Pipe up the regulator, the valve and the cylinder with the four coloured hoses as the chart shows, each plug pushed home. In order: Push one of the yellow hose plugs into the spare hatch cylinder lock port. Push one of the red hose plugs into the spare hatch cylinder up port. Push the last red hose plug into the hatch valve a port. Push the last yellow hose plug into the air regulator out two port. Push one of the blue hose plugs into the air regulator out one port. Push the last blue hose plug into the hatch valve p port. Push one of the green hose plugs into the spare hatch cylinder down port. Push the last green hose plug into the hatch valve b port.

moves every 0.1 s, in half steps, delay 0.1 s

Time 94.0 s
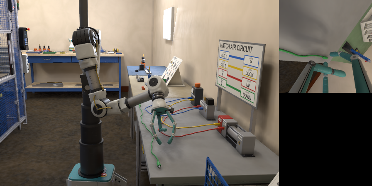C513 R526617519508575434509433426052t500553654i519511700m481511700e448601605

R463530436499508498500
R478520463
hold
R497500497498500501500
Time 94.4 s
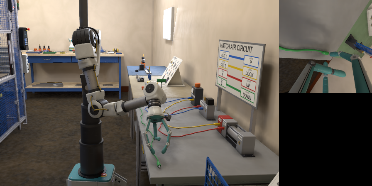C513 R521621510506575434506433426052t500553654i519511700m481511700e445601602

hold
hold
hold
R501518496
R503540491
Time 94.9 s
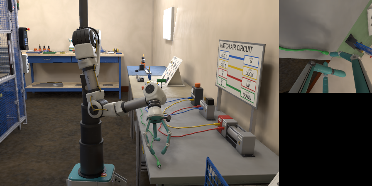C513 R521621510505574433506433426052t500553654i519511700m481511700e445601602

R501552489
R500548494
R497530499
hold
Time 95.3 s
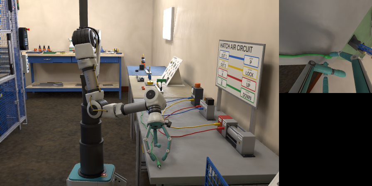C513 R521629508505574433506433426052t500553654i519511700m481511700e444602602

hold
R499498503
hold
hold
Ri486491499m515491498
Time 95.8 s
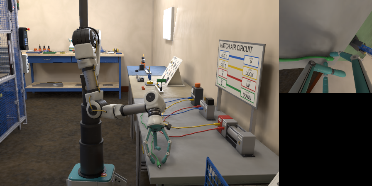C513 R521631508505574433506433426052t500553654i519511700m481511700e444602603

hold
Ri486492498m514492498
Ri491496498m508495499
Ri486493496m513494497
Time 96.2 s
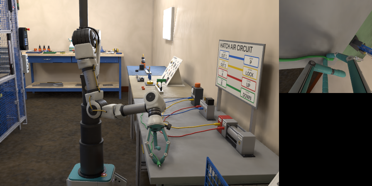C513 R521630508505574433506433426036t500553654i509504700m491504700e444602603

Ri480492493m518492494
Ri478492492m522492492
Ri475493490m524492490
Ri474495490m526494490
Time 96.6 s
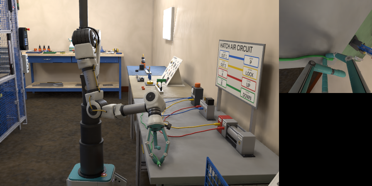C513 R521630508505574433506433426034t500553654i508502700m492502700e444602603

R499502503i473496489m527496489
hold
hold
R506478504e509496489
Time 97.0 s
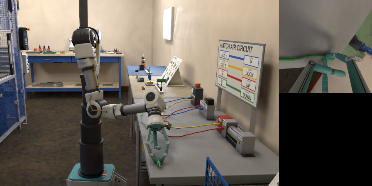C513 R521630508505574433506433426034t500553654i508503700m492502700e444602603

R518456509502496499500e518492486
R534432514502484499500e523488480
R545428523504472501500e522488478
R553440527507462502500
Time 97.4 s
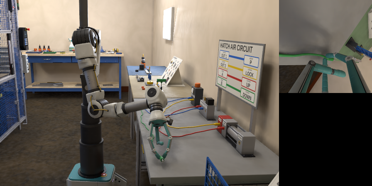C513 R526622510510575435512434426034t500553654i508502700m492502700e446601600

R557456526507456502500
R559474527507452502500
R561484526507452502500
R561488526507452502500
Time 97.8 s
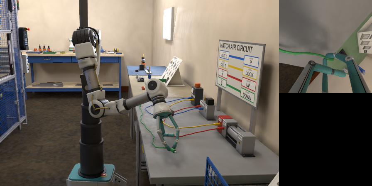C513 R537617515525578442531437429034t500553654i508502700m493502700e448599597

R563492526507452502500
R563494526508452504500
R562494524508452504500
R562496524506452504500
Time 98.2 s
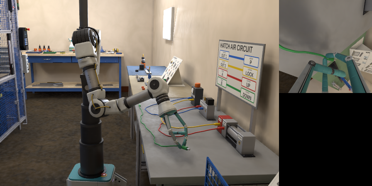C513 R549617519537580454551441438034t500553654i508502700m493502700e449597591

R562494524506452504500
R564494523506452504500
R564494523506452504500
R566496523506452504500
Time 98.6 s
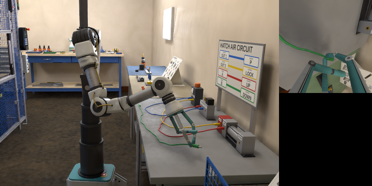C513 R561617524545583468568444453034t500553654i508502700m493502700e453593585

R566496523504452505500
R566494523504452505500
R569494524502454506500
R568494522502454506500
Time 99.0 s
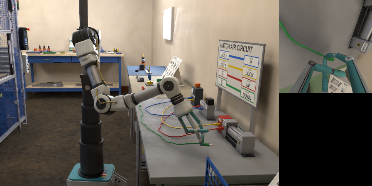C513 R572617528549585482580448472034t500553654i508502700m493502700e460587579

R570496522502452506500
R571496519502452508500
R574498516502454508500
R581502516502460506500
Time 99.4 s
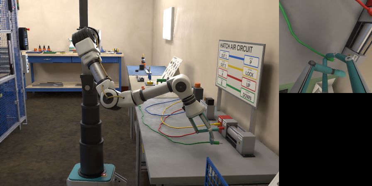C513 R585617532548588496587452494034t500553654i508502700m493502700e470578573

R585508515501468504500
R573508512500480500500
R556506509
R532502507
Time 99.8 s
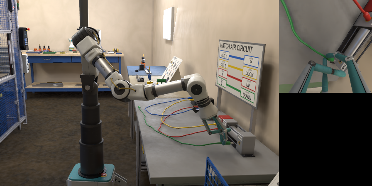C513 R598619534546588504588453506034t500553654i508503700m493502700e482568573

hold
hold
hold
hold
hold
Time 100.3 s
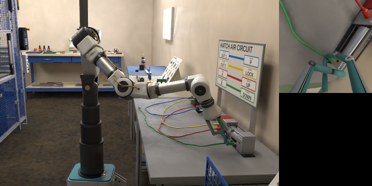C513 R600619534547588504588453507034t500553654i508502700m493502700e484566574

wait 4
R499494504
R502490508
R505490509
R506492506
R508496504
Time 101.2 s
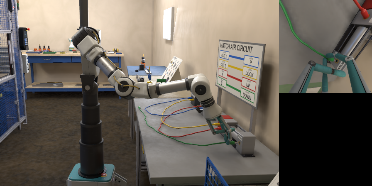C513 R601619535547588504588453507034t500553654i508502700m493502700e485566574

R509496503
R509496503
R509496503
R509496501499500496500
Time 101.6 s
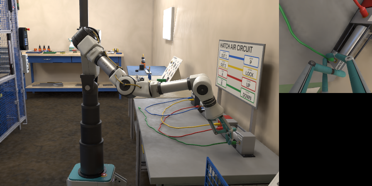C513 R603619535547588504588453507034t500553654i508502700m493502700e487564575

R511498501499500492500
R513496500501500483500
R513496502501500479500
R518494503501500477500
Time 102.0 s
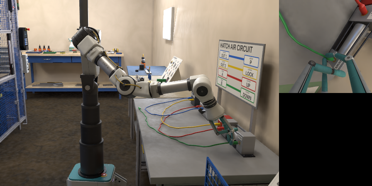C513 R605619534553585504585447506033t500553654i509499699m493499699e485566575

R523492505502500480500
R531490505
R538486507
R536486507i492509499m505510500
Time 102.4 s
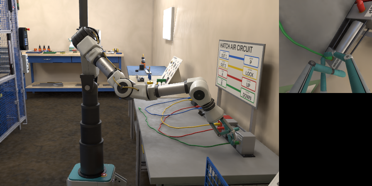C513 R608618534559581505581441506038t500553654i509492698m493492697e485566575

R523488507499500496500i489514499m507517500
R502494506i489514500m505518501
R484500503i488514500m506517501
R475500502i487513500m508517502
